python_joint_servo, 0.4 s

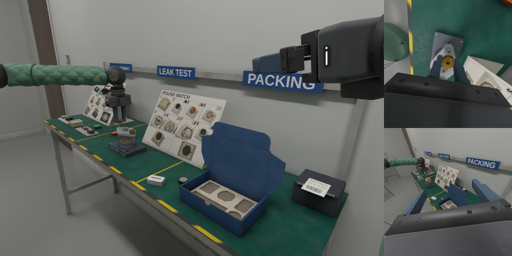R joints 29 35 34 125 -79 89 -22, 581 -452 436, 58 81 -11, 81 -56 15, 110. L joints 92 62 -91 104 -90 89 134, 761 393 141, 1 0 -100, 100 3 1, 28. Torso joints 600. Base. Camera 255 -556 438, 69 65 -31, 69 -73 1
right.servo_j([0.498, 0.616, 0.591, 2.181, -1.374, 1.558, -0.385])
right.gripper.move(0.110)
left.servo_j([1.599, 1.081, -1.596, 1.820, -1.567, 1.556, 2.343])
left.gripper.move(0.028)
torso.move(0.600)
base.move(0.000, 0.000, 0.000)

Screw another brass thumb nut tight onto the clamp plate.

left.servo_j([1.592, 1.098, -1.596, 1.817, -1.572, 1.552, 2.323])
left.gripper.move(0.018)
